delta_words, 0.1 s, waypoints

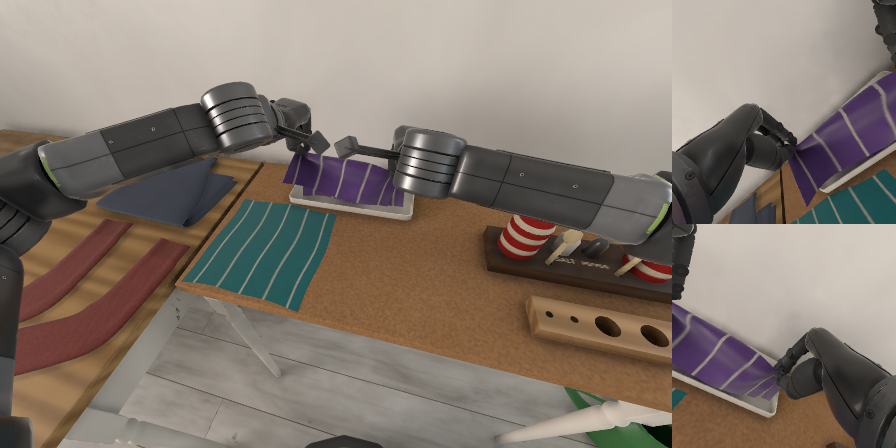R 104 320 442, -3 91 42, 24 -40 89, 0, tips 14 35 123, 22 46 124, 6 53 122, -10 43 56, -22 42 51. L -85 293 495, -3 91 42, -35 39 -85, 0, tips 19 -39 124, 28 -50 126, 5 -41 122, -10 -43 56, -22 -42 51. Base. Head 12 36. Camera 454, -3 73 68, 100 4 0

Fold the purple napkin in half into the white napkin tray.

R right 1 down 7 away 4 tipnear 2 tipright 1t503523491i497488494m500495498r500499500l501499501 L right 1 down 9 away 4 tipnear 3 tipright 2t499474488i492515494m499506495r500500500l500500500 B499500500 E500500
